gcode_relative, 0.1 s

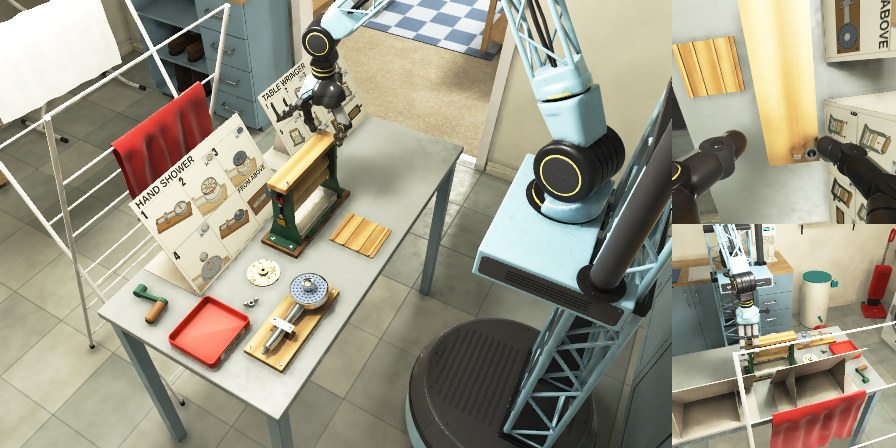R 686 -24 254, 0 0 -100, 98 -20 0, 67, tips 0 -48 176, 30 124 157, 0 42 178, -30 122 159. Camera 64 1009 1160, 34 -60 -73, -87 -49 0

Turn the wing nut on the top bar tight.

G91 G1 X-5.9 Y-7.9 Z-0.2 A0.0 B0.0 C0.0 S73.1
